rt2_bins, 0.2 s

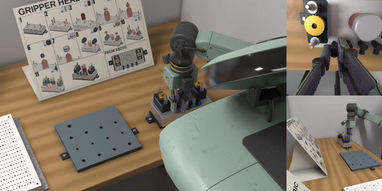R 575 -108 79, 0 0 -100, 1 -100 0, 11. Base. Camera -271 483 1070, 64 -36 -68, -47 -88 3

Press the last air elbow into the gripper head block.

0 128 128 124 128 128 128 254 128 128 128
